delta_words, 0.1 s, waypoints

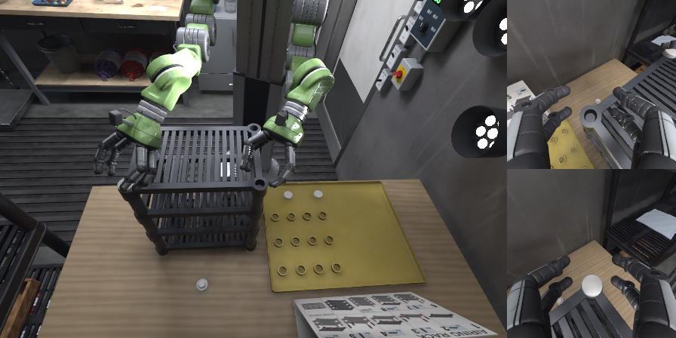R -271 487 340, -42 59 -69, -85 0 53, 61, tips 18 -39 147, 18 38 147, -18 38 147, -18 -39 147. L 49 488 366, -45 59 -67, -83 0 56, 62, tips 18 39 146, 18 -39 146, -18 -39 147, -18 39 146. Base. Camera 947, 5 79 61, 100 -7 0

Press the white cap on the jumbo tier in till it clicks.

R up 1 near 1 tipaway 0 close 25t500514500i500487500m500487500r500513500 L up 1 away 1 tipaway 0 close 25t500486500i500513500m500513500r500487500 B500500500
